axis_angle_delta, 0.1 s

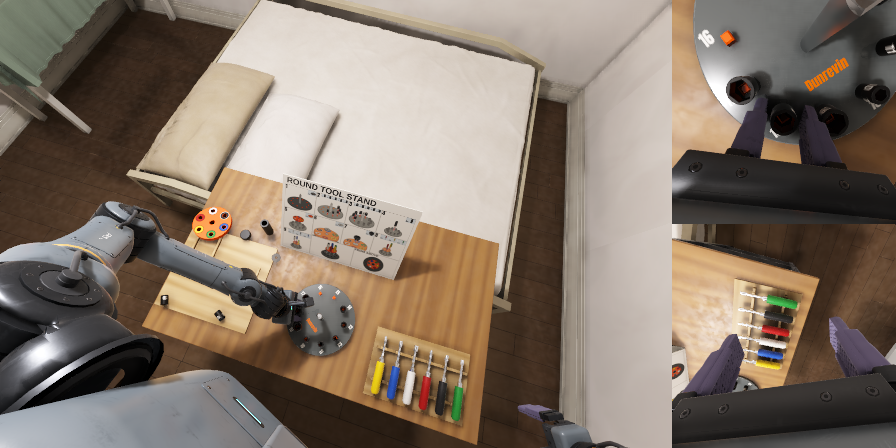R 300 -400 318, 0 0 -100, -71 -71 0, 94. L 189 180 35, 14 -23 -96, -85 -53 0, 37. Base. Camera 204 34 1012, 29 22 -93, 61 -79 0

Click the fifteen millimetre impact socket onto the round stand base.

right position: 0.0 0.0 0.0
left position: 0.0 0.0 0.8
